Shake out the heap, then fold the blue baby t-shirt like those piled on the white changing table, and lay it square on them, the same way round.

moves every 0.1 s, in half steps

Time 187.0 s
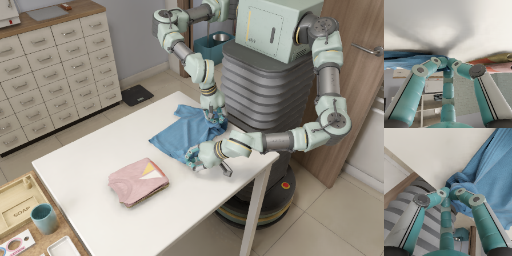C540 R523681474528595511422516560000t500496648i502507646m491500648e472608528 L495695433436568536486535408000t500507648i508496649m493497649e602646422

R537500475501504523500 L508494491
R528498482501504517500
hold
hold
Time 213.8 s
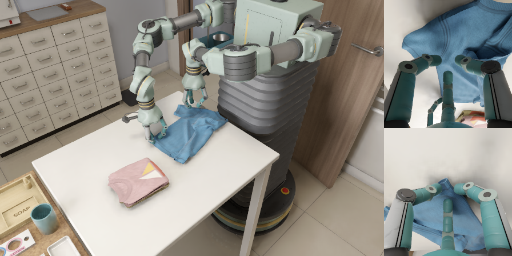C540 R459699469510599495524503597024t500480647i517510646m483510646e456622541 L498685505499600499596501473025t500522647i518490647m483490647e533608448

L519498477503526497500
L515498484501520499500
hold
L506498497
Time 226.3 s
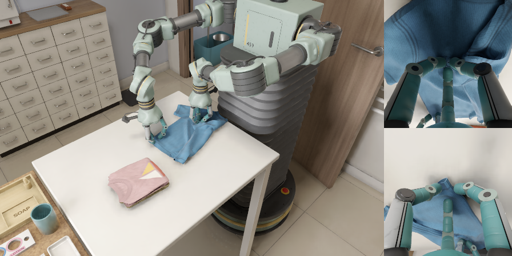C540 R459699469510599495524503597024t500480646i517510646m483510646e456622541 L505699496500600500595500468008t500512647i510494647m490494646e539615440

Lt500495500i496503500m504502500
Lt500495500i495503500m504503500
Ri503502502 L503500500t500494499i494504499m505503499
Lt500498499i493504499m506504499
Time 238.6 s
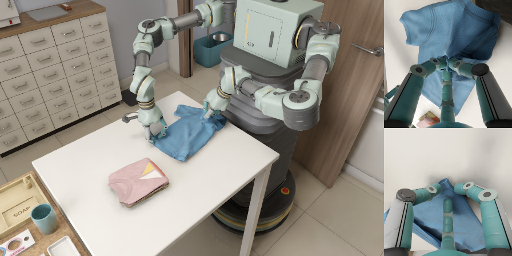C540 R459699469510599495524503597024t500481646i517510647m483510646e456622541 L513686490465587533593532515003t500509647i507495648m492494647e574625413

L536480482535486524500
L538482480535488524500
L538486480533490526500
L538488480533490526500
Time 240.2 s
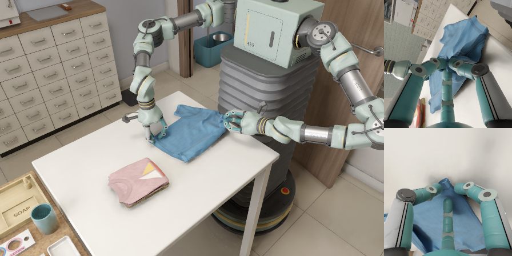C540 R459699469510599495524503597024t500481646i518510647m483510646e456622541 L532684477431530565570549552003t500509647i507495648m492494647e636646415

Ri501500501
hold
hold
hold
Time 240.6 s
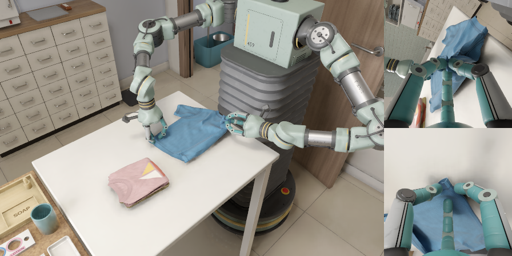C540 R459699469510599495524503597024t500481646i517510647m483510646e456622540 L533684476429526566568551553003t500509647i507495648m492494647e640650418

hold
Ri501500500
hold
L499496504
L497496506
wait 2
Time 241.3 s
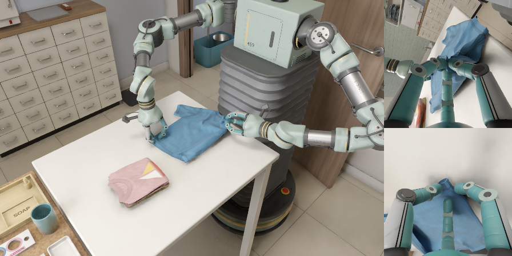C540 R459699469510599495524503597024t500481646i518510646m483510646e456622540 L533684476429525566568551553003t500509647i507495648m492494647e640650417

Ri500500501
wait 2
L503504497501500501500
L507508490504500504500
L511514485506500505500
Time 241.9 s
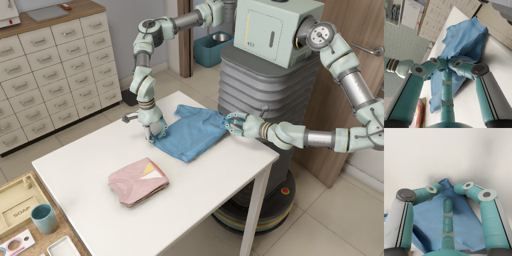C540 R459699469510599495524503597024t500481646i517510647m483510646e456622540 L533685475429525566568551554003t500509647i507495648m492494647e640651418

L514516483506500508500
L513518480506500508500
L515522478504500507500e518532528
L513522480504500504500e514530526
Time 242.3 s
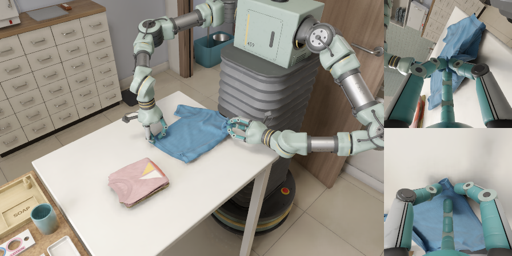C540 R459699469510599495524503597024t500481646i517510647m483510646e456622540 L535688472428519567566551555003t500509647i507495648m492494647e644655422

Ri500499500 L512524481503500503500e511528524
L511522485e506524520
L508518488e505520515
L505512494
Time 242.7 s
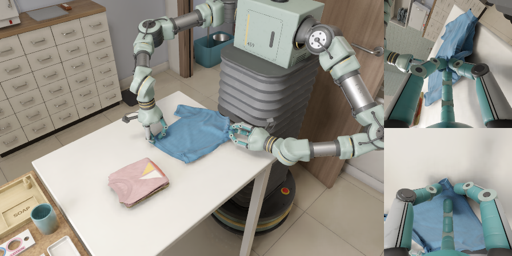C540 R459699469510599495524503597023t500481646i517510647m483510646e456622540 L537692469428517567565551556003t500509647i507495648m492494647e646659426

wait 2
L500498503
Ri500501500
hold
L501496501t500478485i471518475m527517477
L503496500t500491493i486510488m513509489
Rt500499500 Lt500506499i504499497m496500498
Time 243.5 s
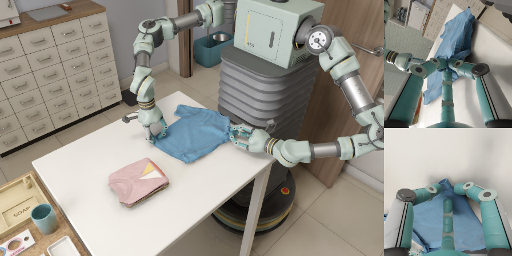C540 R459699469510599495524503597023t500481646i517510646m483510646e456622540 L538692468428517567565551556003t500509646i507495647m492494646e647660427

Lt500512500i511495499m490496500e500506506
Lt500512501i512494500m489495501
Ri501500500 Lt500509501m491495501
Lt500502501i504498501m497498501
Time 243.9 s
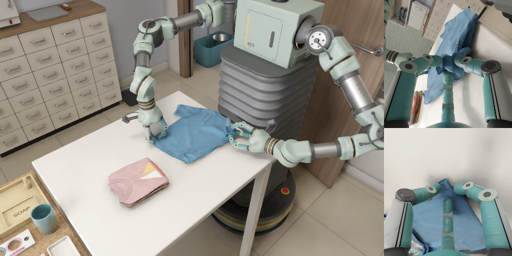C540 R459699469510599495524503597024t500480646i517510646m483510646e456622540 L538692468428517567565551556026t500522646i518490646m482490646e647660427

Lt500499500i500499500
Li499500500
Ri500501501 Li499500500
hold
hold
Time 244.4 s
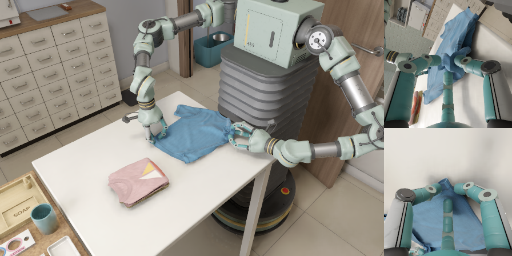C540 R459699469510599495524503597024t500480646i517510646m483510646e456622540 L538692468428517567565551556026t500521647i518489646m481489647e647661427

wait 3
L518494484e513500507
Ri501501501 L534492466e526496513
L546488450496500496500e537482510
L548482446491500492500e534462493
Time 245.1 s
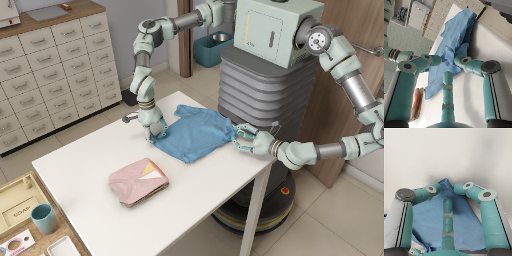C540 R459699469510599495524503597024t500480646i517510647m483510646e456622540 L542692463428518567565551556026t500521647i518489646m481489647e651660429

L539472449484500482500e526436472
L531466455476500472500
L517462467472500468500
L508462477471500467500
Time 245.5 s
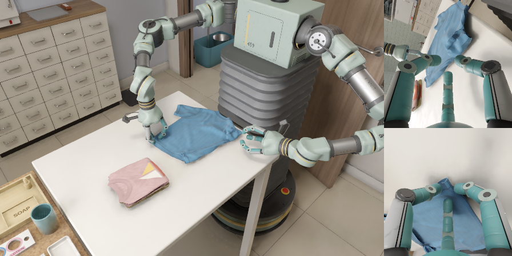C540 R459699469510599495524503597024t500480646i517510647m483510646e456622540 L547688455432534564571549550026t500521647i518489646m481489647e655647423

L501472487479500478500
hold
L500494500496500496500
hold
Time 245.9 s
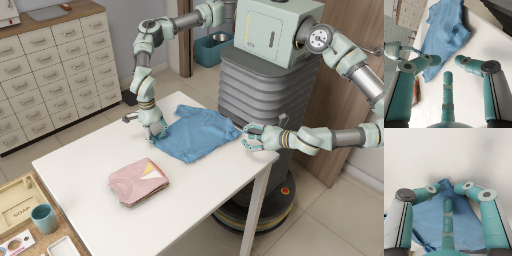C540 R459699469510599495524503597024t500480646i517510647m483510646e456622540 L547685453435547560576546545026t500521647i518489646m481489647e654641420

hold
hold
R502478504t500498500i503502500m498501500
R502460504
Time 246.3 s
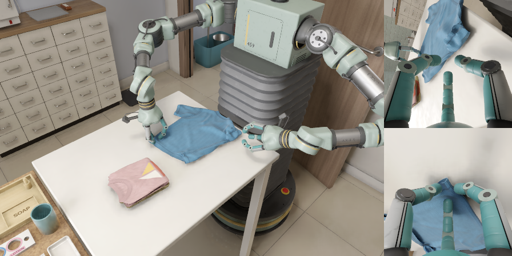C540 R460699469510599495524503597025t500479646i518510647m483510646e456622541 L548685453436547560576546545026t500521647i518489646m481489647e654640420

R502450504
R504454504497498500500i501500500
R509464505496496499500i499499500
R514468508494492497500
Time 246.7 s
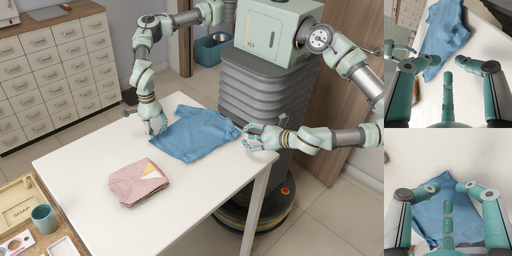C540 R460693469510599494523503597029t500478646i520512647m481511646e455618542 L548685453436547560576546545026t500521647i518489646m481489647e654640420

R520472511493490496500
R529472513490486496500
R539474517487480493500
R547474520484476493500
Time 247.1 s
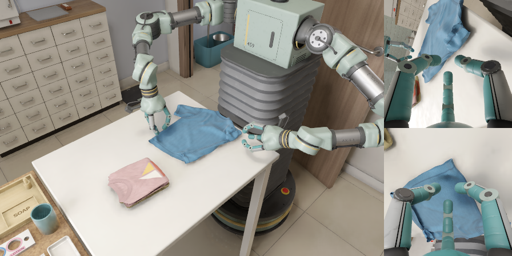C540 R464688471512599490516508598028t500478646i519511647m481511646e453616546 L548685453436547560576546545026t500521647i518489646m481489647e654640420

R557476524481470491500
R563478526478468491500
R570480527477464489500
R573482527476464488500
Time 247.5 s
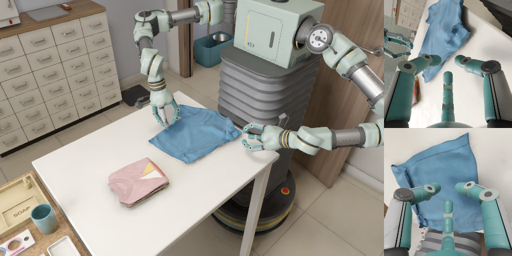C540 R474684474519596481499519598028t500478646i519511647m481511646e451618554 L548685453436547560576546545026t500521647i518489646m481489647e654640420

R577486529476462488500
R577490529474464490500
R575494529474464490500
R573498527474466490500
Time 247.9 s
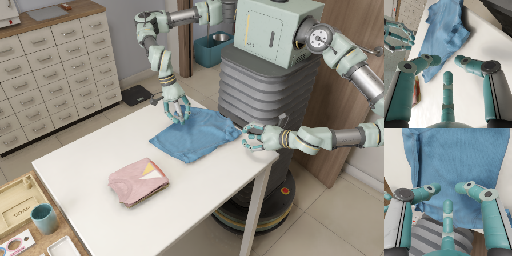C540 R487682477529592473480534592028t500478646i519511647m481511646e450621560 L548685453436547560576546545026t500521647i518489646m481489647e654641420

R573502527476466488500
R573504527473464488500
R573508527473464488500
R572510529473462488500
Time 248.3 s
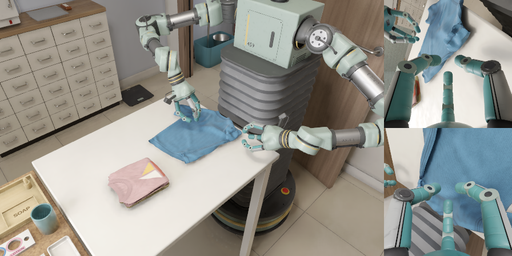C540 R500683481541585467465548580028t500478646i519511647m481511646e450627566 L548685453436547560576546545026t500521647i518489646m481489647e654641420

R572512529474464490500
R572514526474466490500
R572516523474470490500
R567518519477474489500
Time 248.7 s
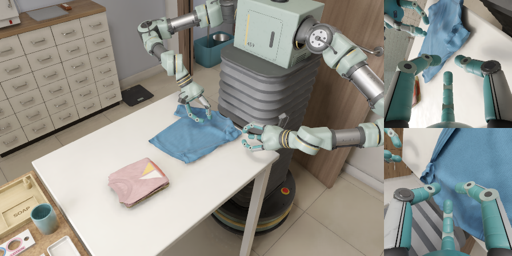C540 R512685484552577464454561564028t500478646i519511647m481511646e452634569 L548685453436547560576546545026t500521647i518489646m481489647e654641420

R564518516478478491500
R561518514480482492500
R558518508481488494500
R555520505483492495500
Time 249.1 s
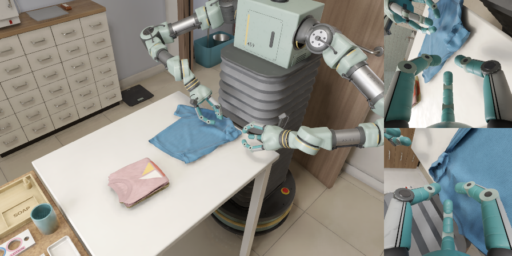C540 R523689486560570461450570551028t500478646i519511647m481511646e454642570 L547685453436547560576546545026t500521647i518489646m481489647e654641420

R554522501484498496500
R551526498486502495500
R549528491487506496500
R549528483489506498500
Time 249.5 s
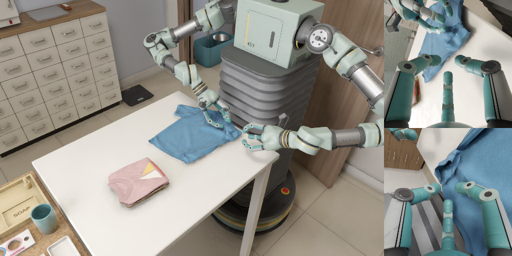C540 R531693485561565456452575544028t500478646i519511647m481511646e457649570 L548685453436547560576546545026t500521647i518489646m481489647e654641420

R549522474
R543514469497504500500e521526457
R530506476
hold
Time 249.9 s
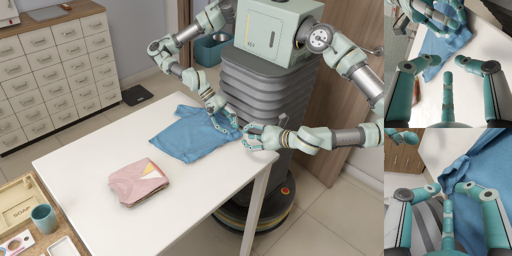C540 R538696480560564452453577543028t500478646i519511647m481511646e461655564 L548685453436547560576546545026t500521647i518489646m481489647e654640420

hold
hold
hold
hold
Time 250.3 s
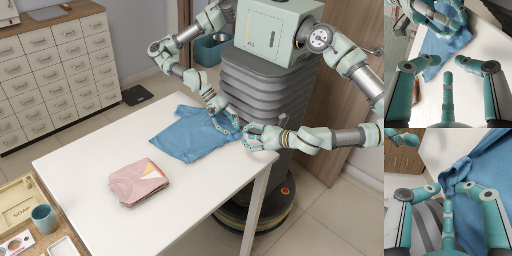C540 R539696479560564452453577544028t500478646i519511647m481511646e461655563 L548685453436547560576546545026t500521647i518489646m481489647e654640420

hold
R499498504 L501498501
hold
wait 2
R500498503
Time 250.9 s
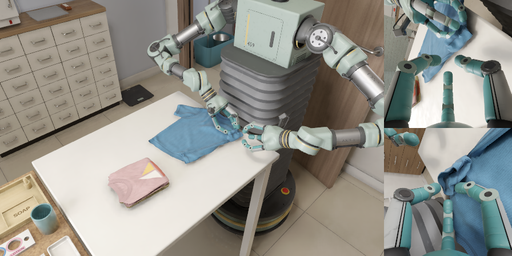C540 R538696479560564452453577543028t500478646i519511647m481511646e461655564 L548685453436547560576546545026t500521647i518489646m481489647e654640420

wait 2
R501498501t500504500i495498500m504498500
hold
R503498497t500504500i495497500m504498500
R503498497t500504500i495497500m504497500
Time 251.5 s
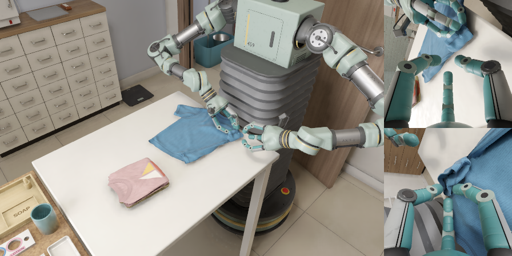C540 R539697479560564452453577544019t500482646i514508647m485509647e461655563 L548685453436547560576546545026t500521647i518489646m481489647e654640420

R504498496t500504500i495497500m504497500
Rt500504500i495497500m504497500
Rt500504500i495497499m504498500
Rt500504500i495497499m505498500
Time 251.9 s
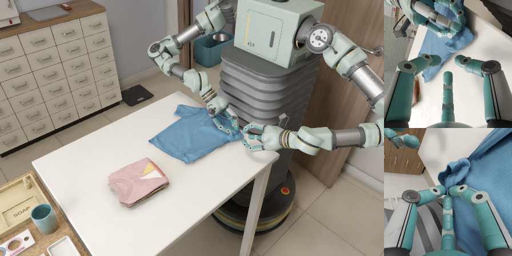C540 R539697478560564452453577544007t500487646i508505647m489506647e461655562 L548685453436547560576546545026t500521647i518489646m481489647e654640420

Rt500504500i495497500m505498500
Rt500504500m505497500
Rt500505500i495497500m505497500
Rt500506500i494496499m505497500
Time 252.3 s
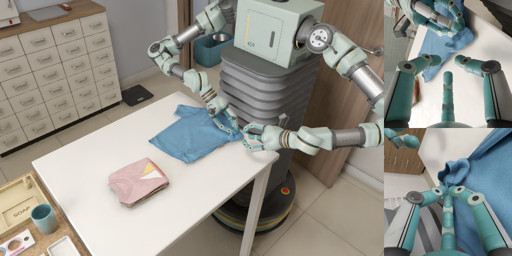C540 R539697478560564452453577544002t500489648i507504649m493504648e461655562 L548685453436547560576546545026t500521647i518489646m481489647e654640420

Rt500507499i493496498m506496499
Rt500505498i494496497m504498498
Rt500515492i482488488m516491489
Rt500524485i470482476m527485478
Rt500530480i464478467m533481470
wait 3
R497490506
R495486509
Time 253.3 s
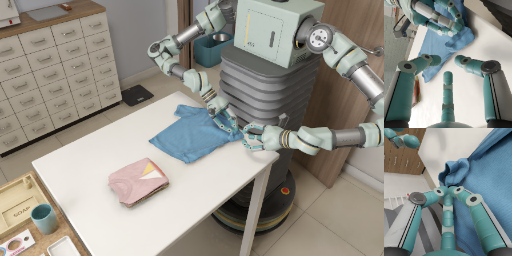C540 R539696478560564452453577544000t500491648i505504649m495503648e461655563 L548685453436547560576546545026t500521647i518489646m481489647e654640420

R492480512
R492480512
R495484509
R497490506
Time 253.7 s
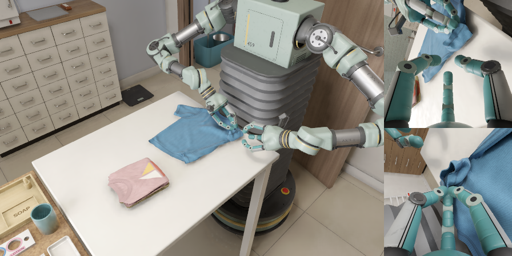C540 R538694480560564452453577544000t500491648i505504649m495503648e460653564 L548685453436547560576546545026t500521647i518489646m481489647e654640420

hold
hold
hold
R499488501507496504500
R496478502514492508500
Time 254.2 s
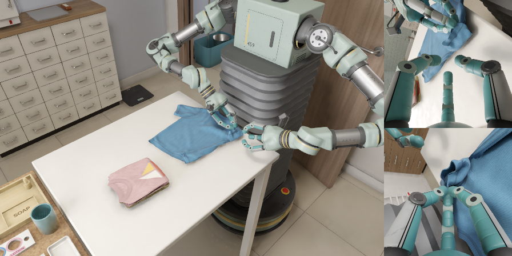C540 R537693480560565454452576544000t500491648i505504649m495503648e460653564 L548685453436547560576546545026t500521647i518489646m481489647e654640420

R492466500520488511500
R490462502526488510500
R486456503530486512500
R482450508536484512500
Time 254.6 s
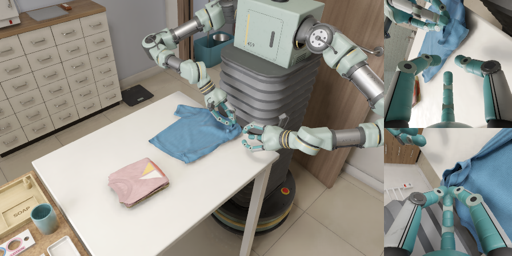C540 R535687480559575469444565551000t500491648i505504649m495502648e457643555 L548685453436547560576546545026t500521647i518489646m481489647e654640420

R473448511538480509500
R468450514538480503500
R461460518531480496500
R458472521522482488500
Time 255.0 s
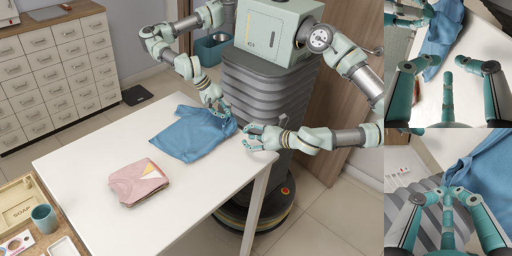C540 R530680483560579491438554557000t500491648i505504649m495502648e456631547 L548685453436547560576546545026t500521647i518489646m481489647e654640420

R456484524515484481500
R456492524509486478500
R468494519505490483500
hold
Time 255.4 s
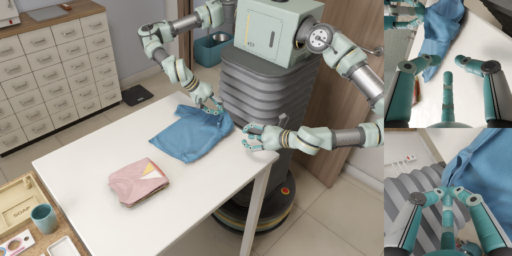C540 R524678487569572500440558555000t500492648i505504649m496501647e454630550 L548685453436547560576546545026t500521647i518489646m481489647e654640420

hold
hold
hold
hold
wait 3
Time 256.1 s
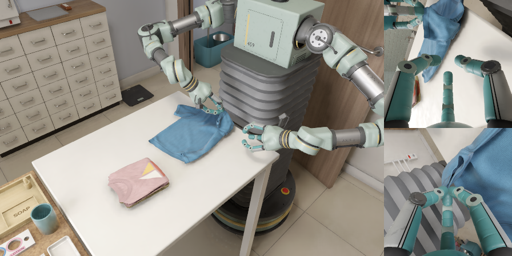C540 R524678487569572500440558555000t500492648i505504649m496501647e454630551 L548685453436547560576546545026t500521647i518489646m481489647e654640420

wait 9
R492504509498498493500
R482508513495496485500
R472516521492494476500
R464520524488492472500
